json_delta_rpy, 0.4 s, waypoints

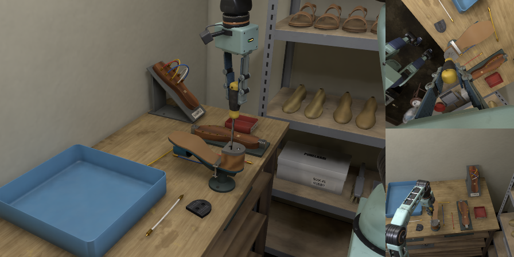R 444 -157 314, -3 -9 -100, 92 -38 1, 32. Base. Camera 127 677 657, 42 -79 -45, -88 -47 0

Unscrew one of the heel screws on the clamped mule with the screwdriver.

{"arm": {"position": {"x": 0.2, "y": 0.0, "z": -7.5}, "rotation": {"roll": 4.6, "pitch": -1.3, "yaw": 0.0}, "grip": 0.20}}
